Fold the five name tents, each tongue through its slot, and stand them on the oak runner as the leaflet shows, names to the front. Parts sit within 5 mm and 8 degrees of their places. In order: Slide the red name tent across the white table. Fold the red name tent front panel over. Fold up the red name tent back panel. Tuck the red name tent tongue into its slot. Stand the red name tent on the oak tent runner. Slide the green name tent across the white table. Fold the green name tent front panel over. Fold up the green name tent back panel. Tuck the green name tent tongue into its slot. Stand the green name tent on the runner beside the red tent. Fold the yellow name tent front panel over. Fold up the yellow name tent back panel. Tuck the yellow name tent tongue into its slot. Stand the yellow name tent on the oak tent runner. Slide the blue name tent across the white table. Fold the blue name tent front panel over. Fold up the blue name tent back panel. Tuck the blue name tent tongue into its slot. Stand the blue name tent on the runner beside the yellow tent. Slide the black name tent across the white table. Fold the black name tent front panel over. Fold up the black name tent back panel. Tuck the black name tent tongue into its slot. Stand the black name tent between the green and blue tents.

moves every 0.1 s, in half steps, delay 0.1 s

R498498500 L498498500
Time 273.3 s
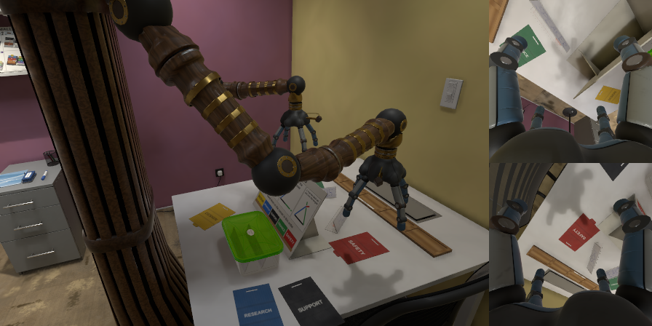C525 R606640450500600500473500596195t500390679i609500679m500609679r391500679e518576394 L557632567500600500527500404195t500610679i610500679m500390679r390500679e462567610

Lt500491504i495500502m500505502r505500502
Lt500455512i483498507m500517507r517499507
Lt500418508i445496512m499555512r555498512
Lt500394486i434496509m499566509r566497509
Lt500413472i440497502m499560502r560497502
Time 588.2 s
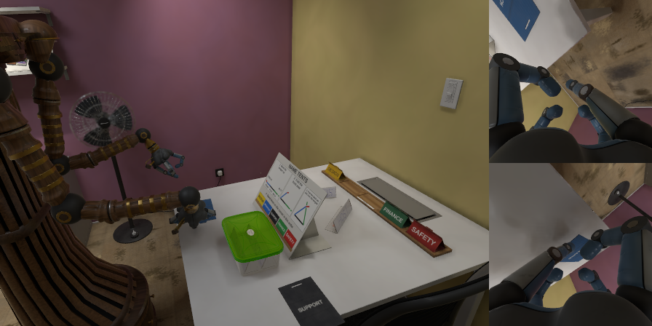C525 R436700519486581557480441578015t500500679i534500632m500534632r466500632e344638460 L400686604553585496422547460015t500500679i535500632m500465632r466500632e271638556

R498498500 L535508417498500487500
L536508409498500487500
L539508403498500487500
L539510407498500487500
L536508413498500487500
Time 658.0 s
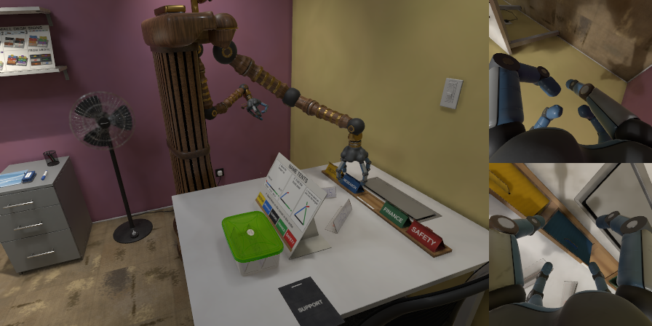C525 R640685591508600505531502405131t500424679i575500679m500575679r425500678e566593664 L528669819547580463414551499015t500500679i535500632m500465632r466500632e430638767

R499422502
R497452501
hold
R498498499501500503500
hold
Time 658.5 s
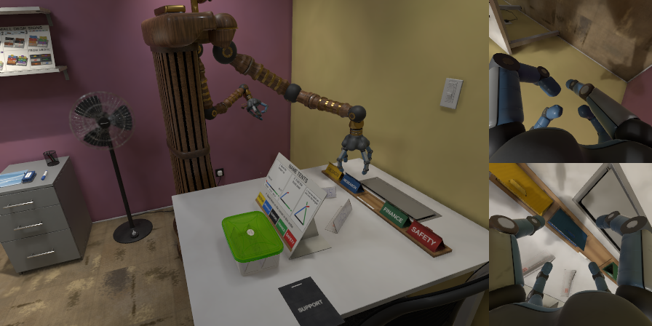C525 R640673591508600505531502405131t500424679i575500679m500575679r425500678e568589666 L528669819547580463414551499015t500500679i535500632m500465632r466500632e430638767

hold
Rt500501500r500500501
Rt500519505i494501503m500494503r503501504
Rt500546506i479503509m499479509r521502509
Rt500570497i469504510m499469510r532503510
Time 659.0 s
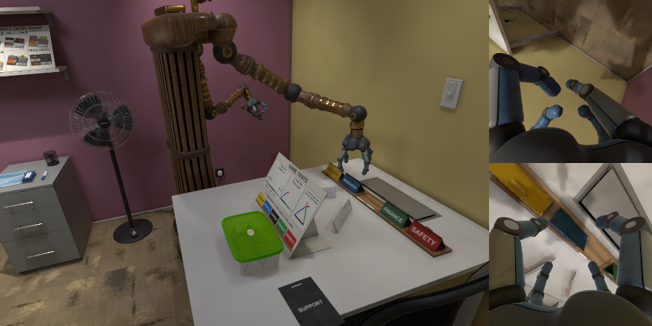C525 R640673591507600505531502405104t500446685i569501683m500569683r429501683e568589666 L528669819547580463414551499015t500500679i535500632m500465632r466500632e430638767

Rt500580477i464504506m499464506r538503506
hold
Rt500530481i485501500m500485500r515500500
Rr506500499
Rt500499501i494499495m500488494r507499495
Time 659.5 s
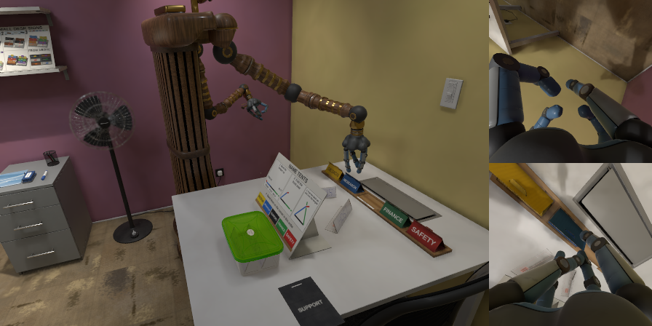C525 R640673591507600505531503405000t500527661i535505690m499536690r466504690e568589666 L528669819547580463414551499015t500500679i535500632m500465632r466500632e430638767

Rt500493506i492497480m501490479r508498480
Rt500479514i498496458m501496457r501497458
Rt500480513i505496451m501502450r495497451
Ri511498469m500500459r489499469
Rt500488507m500504483
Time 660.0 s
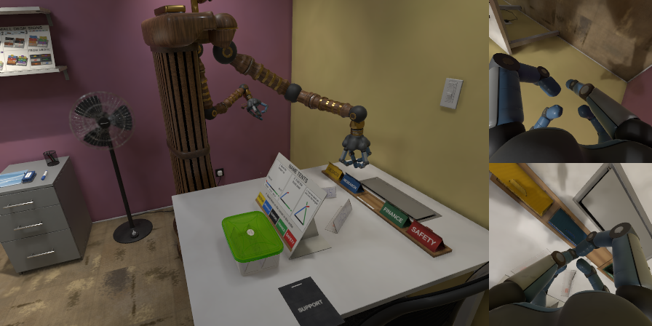C525 R640673591507600505531502405003t500507674i529500637m500530638r472500637e568589666 L528669819547580463414551499015t500500679i535500632m500465632r466500632e430638767

Rt500493504i506500497m500505496r494500497
Rt500495503i503500496m500502497r497500496
hold
Re488520492
Re475540482
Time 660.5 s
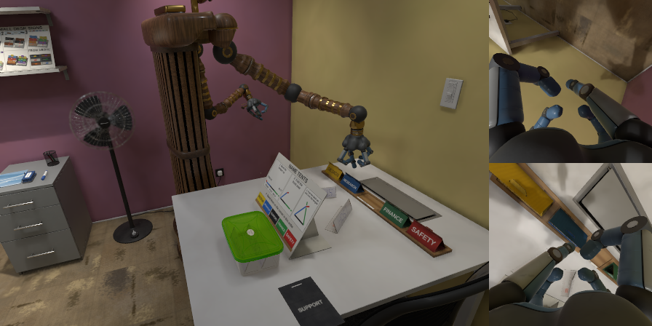C525 R641673591507600505531503405014t500500679i534500632m500534632r466500632e568589666 L528669819547580463414551499015t500500679i535500632m500465632r466500632e430638767

Re472542479
Re473538477
Re475536473
Re473534472
Re474532470
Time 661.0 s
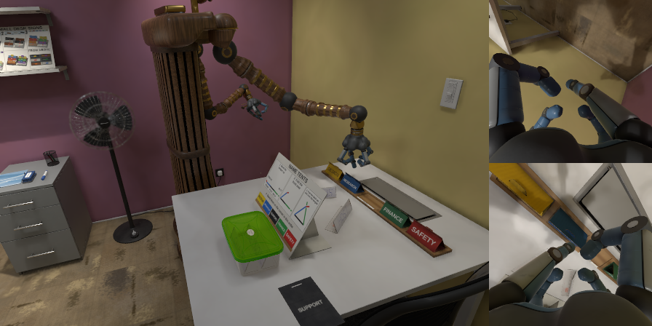C525 R640673591506600504531502405014t500500679i534500632m500534632r466500632e559602659 L528669819547580463414551499015t500500679i535500632m500465632r466500632e430638767

Re477530469
Re477526469
Re477524469
Re479522468
Re479520468
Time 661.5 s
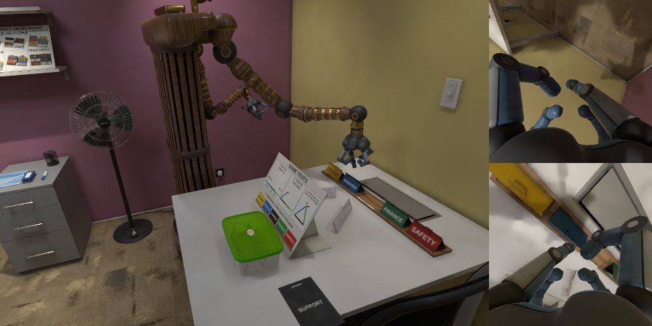C525 R640673591506600504531502405014t500500679i534500632m500534632r466500632e553610651 L528669819547580463414551499015t500500679i535500632m500465632r466500632e430639767

Re480516467
Re482514467
Re482514467
Re482512467
Re484510468
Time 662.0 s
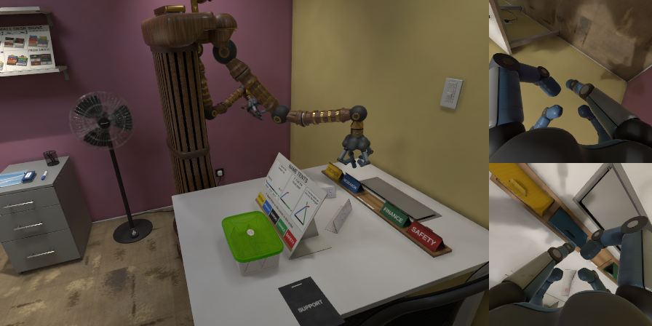C525 R640673591507600504531502405014t500500679i534500632m500534632r466500632e547614642 L528669819547580463414551499015t500500679i535500632m500465632r466500632e430638767

Re485510466
Re487508470
hold
hold
hold
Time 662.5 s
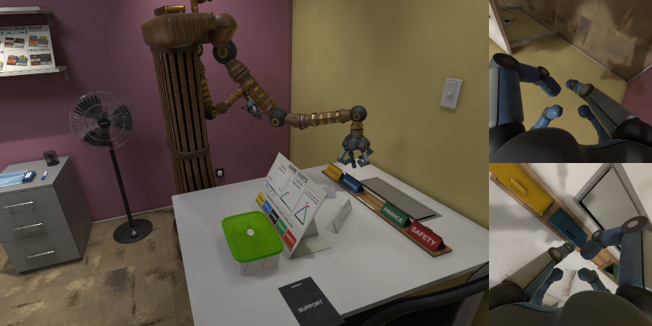C525 R640673591507600505531502405014t500500679i534500632m500534632r466500632e544616636 L528669819547580463414551499015t500500679i535500632m500465632r466500632e431639767

R491460516492480494500
R482428534483458485500
R467442566482452481500
R455472594487452476500
R451492607489452475500
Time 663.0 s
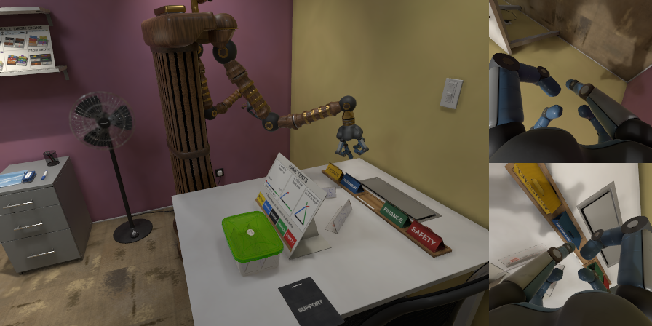C525 R635662605521598497560484421014t500500679i534500632m500534632r466500632e529627643 L528669819547580463414551499015t500500679i535500632m500465632r466500632e431639767

R449500611489454475500
R448502613490454473500
R448502613492452474500
R447502610492452474500
R449502611493452472500
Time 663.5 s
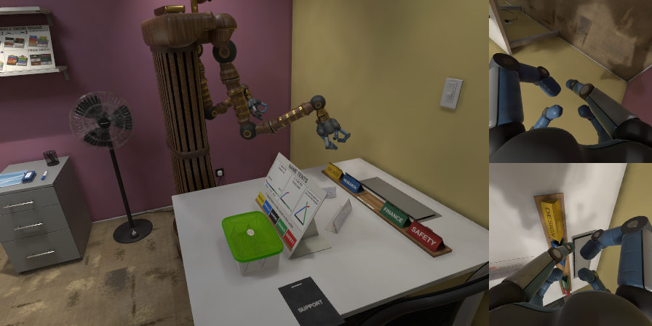C525 R623661636545589501581460457014t500500679i535500632m500534632r466500632e496638649 L528669819547580463414551499015t500500679i535500632m500465632r466500632e431639767

R449502611493452472500
R449502611490454473500
R448502608490454473500
R448502608493452472500
R450502609493452472500
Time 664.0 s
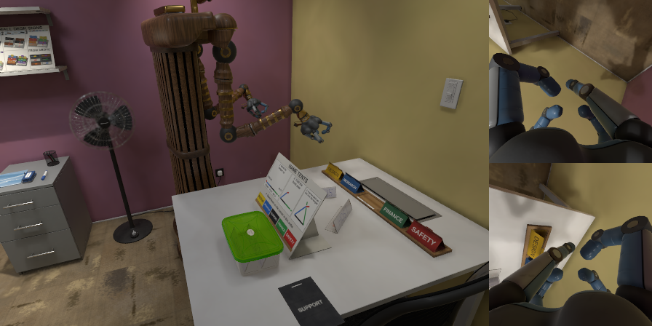C525 R610661667562577517578437499014t500500679i535500632m500534632r466500632e468640647 L528669819547580463414551499015t500500679i535500632m500465632r466500632e431639767

R451502607491452472500
R451502607491452472500
R454500600494456475500
R471500559496474485500
R490500517501490494500
